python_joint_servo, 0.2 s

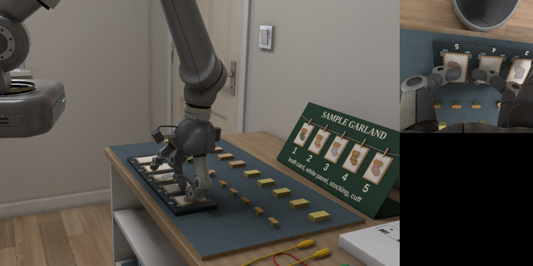R joints -10 36 -22 125 19 36 -153, 450 -61 35, -11 5 -99, -33 94 8, 20, tips 0 -23 158, 30 124 157, 0 20 161, -30 125 157. Torso joints 819. Base. Camera 334 -977 427, 15 95 -26, 99 -15 2
arm.servo_j([-0.166, 0.635, -0.379, 2.177, 0.335, 0.630, -2.677])
arm.gripper.move(0.020)
arm.move_thumb(0.000, -0.023, 0.158)
arm.move_index(0.030, 0.124, 0.157)
arm.move_middle(0.000, 0.020, 0.161)
arm.move_ring(-0.030, 0.125, 0.157)
torso.move(0.819)
base.move(0.000, 0.000, 0.000)

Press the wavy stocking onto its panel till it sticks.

arm.servo_j([-0.152, 0.649, -0.365, 2.177, 0.350, 0.612, -2.683])
arm.move_thumb(0.000, -0.022, 0.158)
arm.move_middle(0.000, 0.020, 0.160)
